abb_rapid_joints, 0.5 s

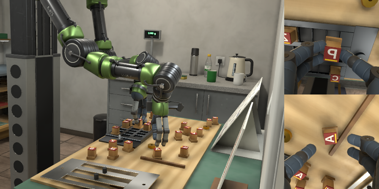R joints 4 31 57 30 -111 55, 609 -209 85, 2 -3 -100, 59 -81 4, 48, tips 0 -33 145, 12 32 147, -12 32 147. L joints -29 10 90 33 -80 119, 471 -61 99, 0 4 -100, 0 -100 -4, 19, tips 0 19 145, 12 -16 147, -12 -18 146. Torso joints 766. Base. Camera 937 -1173 442, -37 91 -19, 92 39 5
T_ROB_R: MoveAbsJ [3.8,30.7,56.7,30.3,-110.8,55.3], vmax, fine, tool0;
T_ROB_R: g_MoveTo 48.1;
T_ROB_R: Set_thumb [0.0,-33.1,145.4];
T_ROB_R: Set_index [11.5,32.1,146.6];
T_ROB_R: Set_middle [-11.5,32.0,147.0];
T_ROB_L: MoveAbsJ [-29.4,9.8,90.0,32.7,-80.4,119.5], vmax, fine, tool0;
T_ROB_L: g_MoveTo 18.8;
T_ROB_L: Set_thumb [0.0,19.0,144.7];
T_ROB_L: Set_index [11.5,-16.4,146.7];
T_ROB_L: Set_middle [-11.5,-17.6,146.2];
Set_torso [766.2];
Set_base [0.0,0.0,0.0];

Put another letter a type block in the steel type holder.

T_ROB_R: MoveAbsJ [3.8,31.4,52.8,30.0,-107.8,54.1], vmax, fine, tool0;
T_ROB_R: g_MoveTo 38.4;
T_ROB_R: Set_thumb [0.0,-28.1,145.4];
T_ROB_R: Set_index [11.5,27.1,146.6];
T_ROB_R: Set_middle [-11.5,26.0,147.0];
T_ROB_L: MoveAbsJ [-29.6,9.6,87.4,31.7,-76.8,120.9], vmax, fine, tool0;
T_ROB_L: g_MoveTo 3.9;
T_ROB_L: Set_thumb [0.0,7.8,140.7];
T_ROB_L: Set_index [11.5,-5.7,143.2];
T_ROB_L: Set_middle [-11.5,-8.4,143.1];
Set_base [0.1,0.0,0.0];
